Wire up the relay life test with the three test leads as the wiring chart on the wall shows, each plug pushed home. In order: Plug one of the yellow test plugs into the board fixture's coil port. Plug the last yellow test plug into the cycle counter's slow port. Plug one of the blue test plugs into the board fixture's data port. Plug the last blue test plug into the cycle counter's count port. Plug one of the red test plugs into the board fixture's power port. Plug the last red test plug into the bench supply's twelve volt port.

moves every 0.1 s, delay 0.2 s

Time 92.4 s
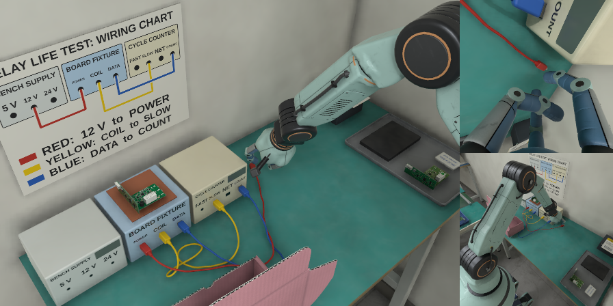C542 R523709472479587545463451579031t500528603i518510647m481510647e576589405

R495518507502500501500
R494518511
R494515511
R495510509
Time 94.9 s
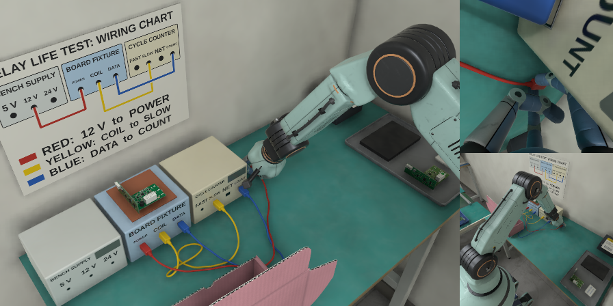C542 R520721477479586547464448578020t500528601i511500642m486502645e572598410

R527472472501500495500
R523467467502500494500
R517465466504499493500
R511463466506498493500
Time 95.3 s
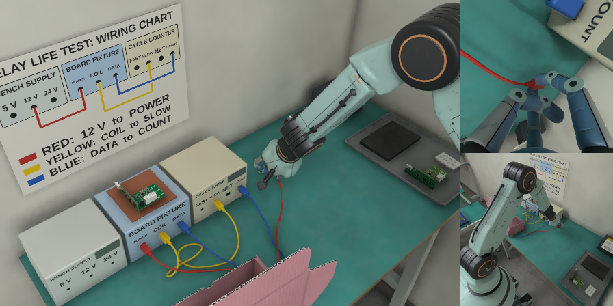C542 R530709466484586549461449577020t500528601i511500642m486502644e578584401

R504462466507497493500
R498461466509496493500
R493461466510496494500
R489462466510496495500
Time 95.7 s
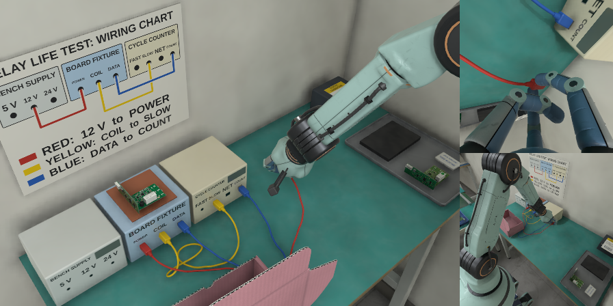C542 R533692451490581557452445569020t500528601i511500642m486502644e584572387

R486464467510495496500
R482465466510494497500
R480468465509494498500
R478472465508494499500
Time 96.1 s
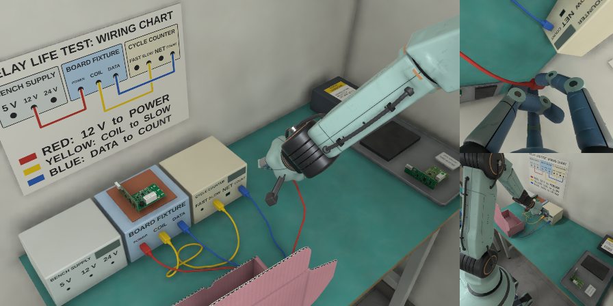C542 R527676437489572568444439556020t500528601i511500642m485501644e589566375

R475474464507493500500
R472479463505493501500
R470486462503493502500
R467493463501494503500
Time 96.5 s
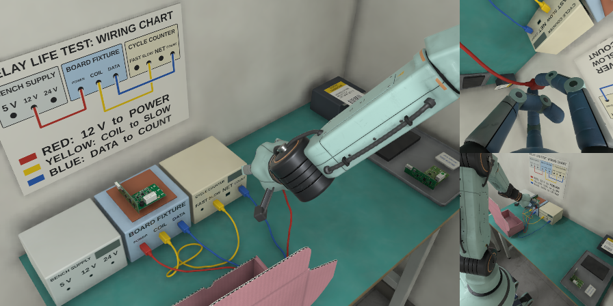C542 R516664421482565574439434544020t500528601i511500642m485501644e590564369

R465500463498495503500
R464506465495496504500
R463511467492497504500
R462516469490498504500
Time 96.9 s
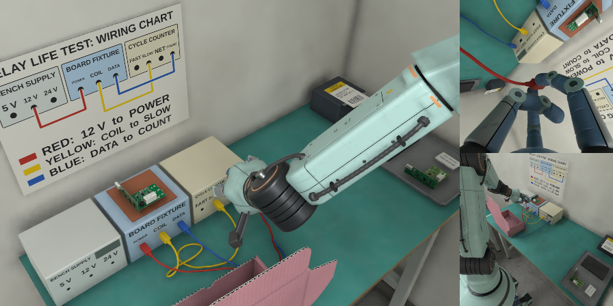C542 R501663405474565571439432541020t500528601i511500642m485501644e584566365

R462520471489498505500
R463523473488498506500
R463525475487498506500
R463526477486498506500
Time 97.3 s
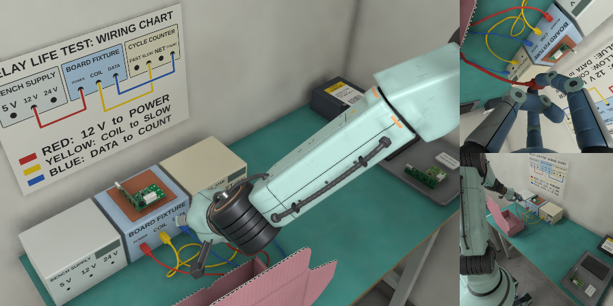C542 R484672392468574560443435550020t500528601i511500642m485501644e573572362

R464527479486498506500
R464528481486498507500
R463530483485499507500
R463531484486499507500
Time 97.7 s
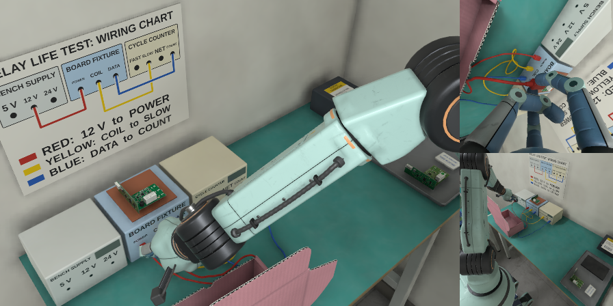C542 R468684382460581543447441561020t500528601i511500642m485501644e562581361

R463532486487500507500
R462534488488501507500
R461534492490502507500
R462535499492503507500
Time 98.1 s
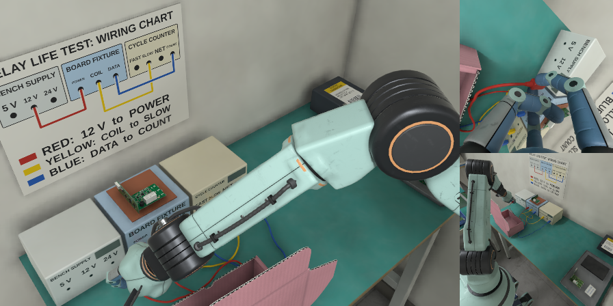C542 R451698375453583528453449572020t500528601i511500642m485501644e551593362

R464534506493504507500
R473526513496505505500
R483516518498504504500
R492507513
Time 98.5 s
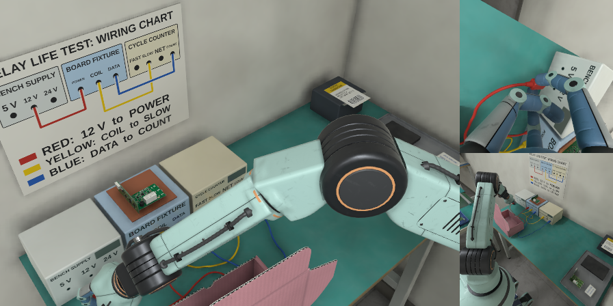C542 R437711376448582524461453579020t500528601i511500642m485501644e541610363

hold
hold
R500500501
hold
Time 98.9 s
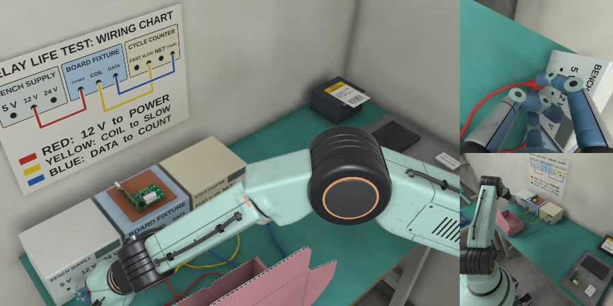C542 R435713379446581524464452580020t500528601i511500642m485501644e540613364

hold
hold
hold
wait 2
R501498504501500501500
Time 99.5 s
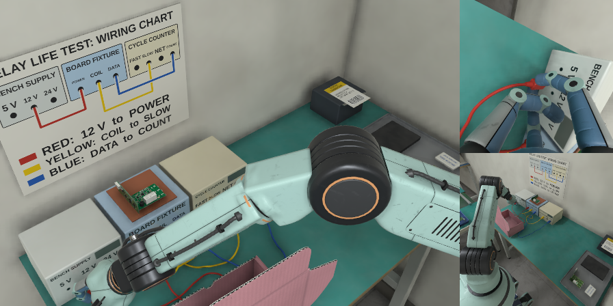C542 R435713379446581524464452580020t500528601i511501642m485501644e540613365

R503496509502500501500
R503495511502500501500
R502496511502499502500
R500499509
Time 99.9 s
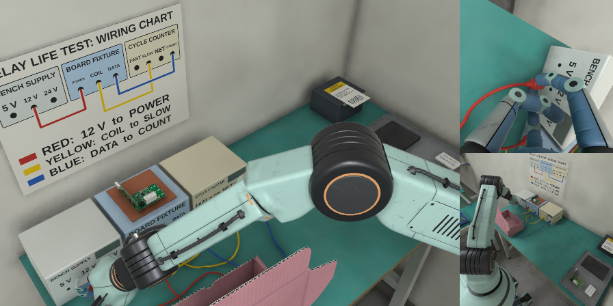C542 R436712382445580525464450579020t500528601i511501642m485501644e541611366

R499503508501500500500
R498504506
R498504505
R498503504
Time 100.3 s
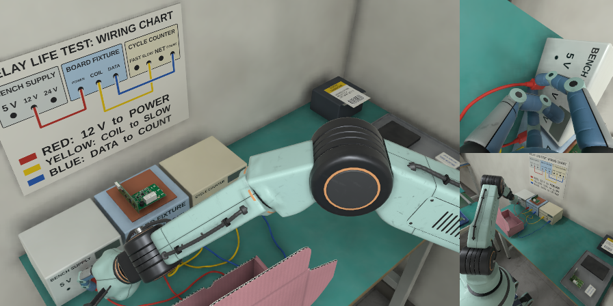C542 R435713386444579526464449578020t500528601i510501642m485501644e541612367

R499502503
R499501502
R499501503
R498500503
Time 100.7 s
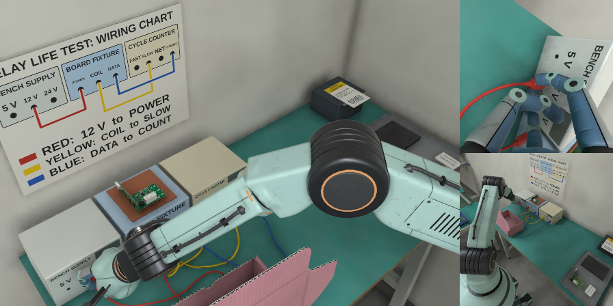C542 R435713387444579526464449578020t500528601i511500642m486501644e541613368

R498500503
R498500502
hold
hold
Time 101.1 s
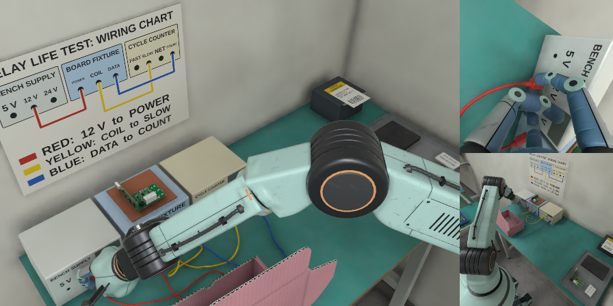C542 R434713387444579526464449578020t500528601i511499641m486499644e540613368

hold
R498501503
R496501505
R495501507
R495500507
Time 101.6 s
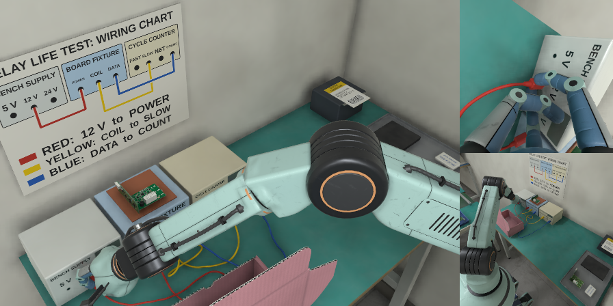C542 R434713388444579526464449578020t500528601i511498641m486498643e540614368

R494501508
R494501508
hold
R498501503
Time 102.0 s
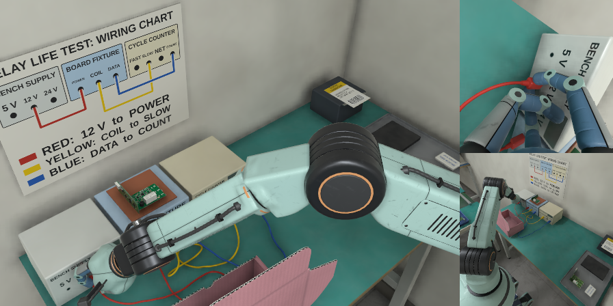C542 R433713389444579526464449578021t500528601i511496640m486494641e540615369

R502501498
R505501494
R504501495
hold
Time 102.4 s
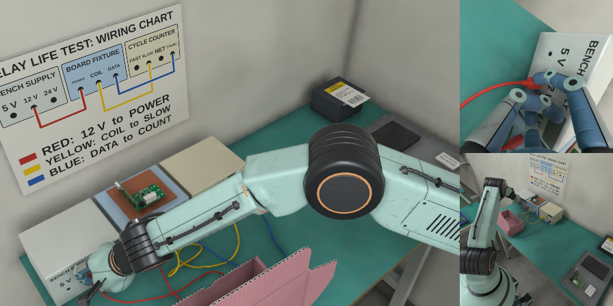C542 R433713389444579526464449578020t500528601i512499642m487497642e540614369

R501500498
hold
Rt500500502i499503498m501502498
Ri509504499m491505499
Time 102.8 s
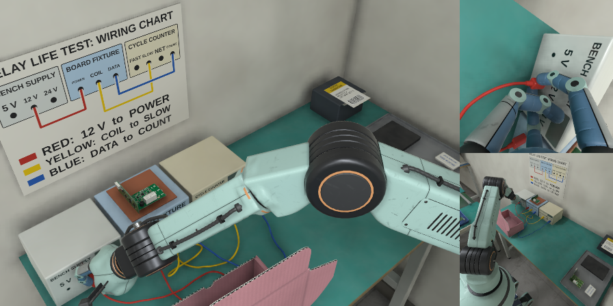C542 R434713388444579526464448578020t500528601i512502643m487500644e540614368

Ri509504498
Ri510503498m490503498
Ri506505502m495505501
Rt500500498i500504504m501505503
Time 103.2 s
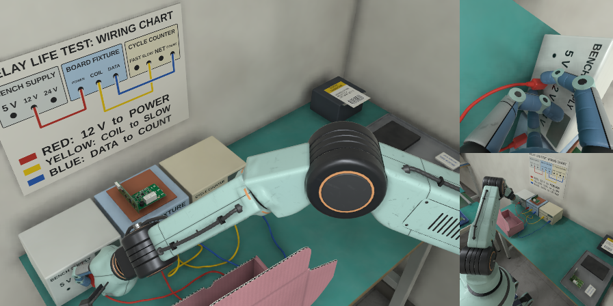C542 R434713388444579526464449578031t500528603i520506641m479504642e540614368

Ri496502504m504504504
Ri496501503m505502503
Ri497500502
Rt500500501
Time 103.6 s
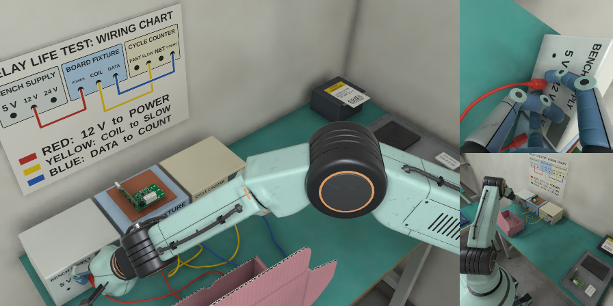C542 R434713388444579526464449578033t500528601i520510645m480510646e540614368

hold
Rt500500501
Rt500500501m500501500
R501499500
R506493498
R512484496
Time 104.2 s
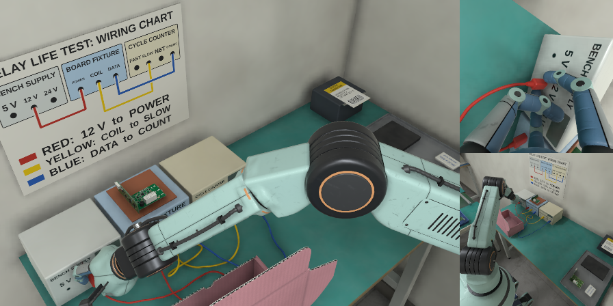C542 R434713388444579526464449578031t500528602i519510646m482510646e540614368

R519473496
R525466498
R527463496
R525466493
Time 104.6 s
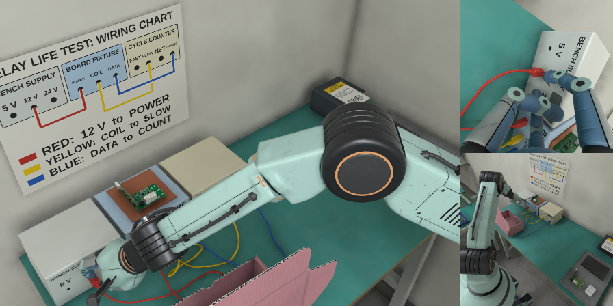C542 R441702387444578526464448578031t500528602i519510646m482511646e547601368

R516479494
R506493497
hold
hold
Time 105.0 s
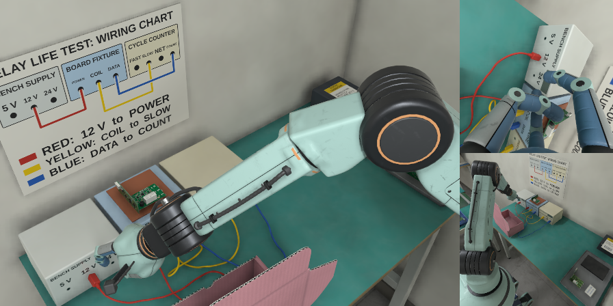C542 R449693384444579526464448578031t500528602i519510646m482511646e553591367

R502487498t500488520
R505474495t500455540i510506500m490506500
R506469494t500435538i520512500m480512500
R505469494t500437523i529517500m471517500
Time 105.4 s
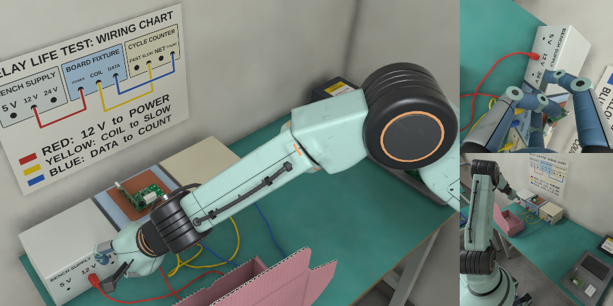C542 R449687383444579526464448578024t500514624i520511646m480512646e556588366

R504470494t500448507i533519500m467519500
R504472494t500452501i534520500m466519500
R503482497t500469500i525515499m475514499
R501494499
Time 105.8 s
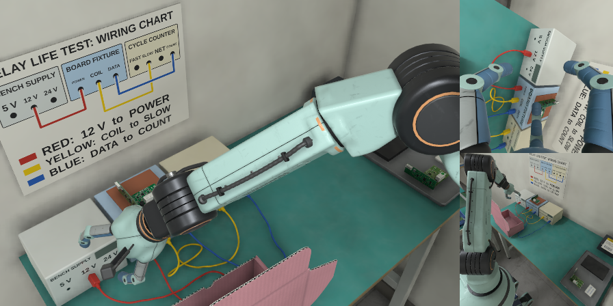C542 R451674381444579526464449578115t500437648i558533648m442534648e562581365

Rt500494499
hold
hold
hold
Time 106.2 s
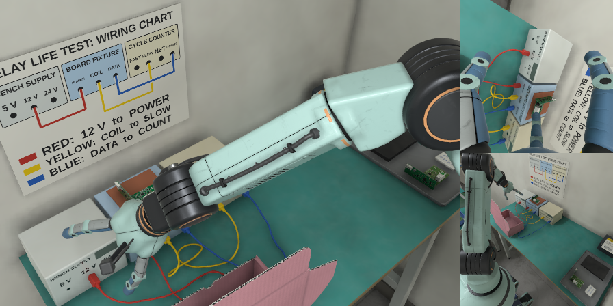C542 R451673380444579526464449578142t500419647i572541646m429541646e563581365

hold
hold
hold
hold
